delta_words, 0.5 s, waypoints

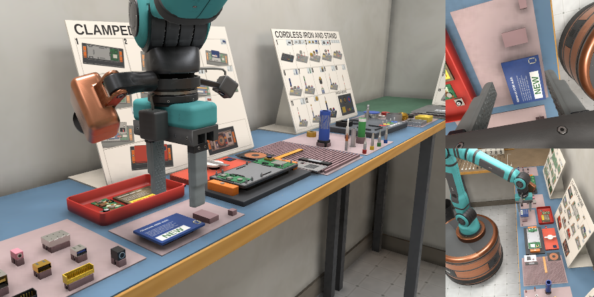R -62 189 534, 1 100 1, 76 0 -65, 64. Camera 248, 0 24 97, 100 1 0

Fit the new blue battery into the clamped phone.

R left 10 down 15 near 16 tipaway 0
